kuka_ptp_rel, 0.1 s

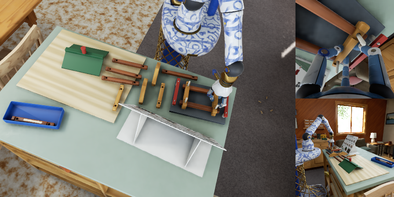R joints -10 37 9 104 -7 38 -58, 510 137 55, 2 2 -100, 17 99 3, 31, tips 0 -11 148, 23 19 147, -23 18 147. Torso joints 572. Base. Camera 1100 -248 1022, -51 4 -86, -4 100 7

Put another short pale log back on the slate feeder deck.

PTP_REL {A1 -0.15, A2 0.33, A3 -0.01, A4 -0.62, A5 -0.02, A6 0.29, A7 0.10}
GRIP(15.6)
